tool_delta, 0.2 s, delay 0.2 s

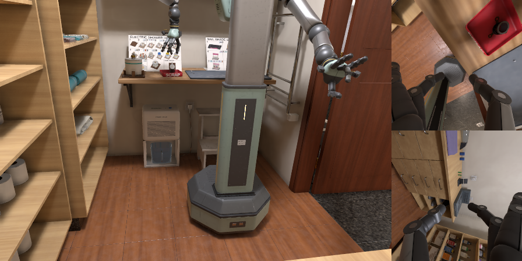R 502 175 891, -12 30 -95, 10 -95 -31, 44, tips 0 -31 145, 23 102 129, 0 30 147, -23 102 129. L -139 172 1872, 0 100 0, 50 -1 87, 48, tips 0 34 145, 23 -102 129, 0 -32 147, -23 -103 129. Base. Camera 1220, 1 37 93, 100 -4 0

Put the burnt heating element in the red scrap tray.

R500500500500500500501t500499500i500500500m500500499r500499501 L492491496501499500501t500501500i500500500m500500500r500500500 B500500500
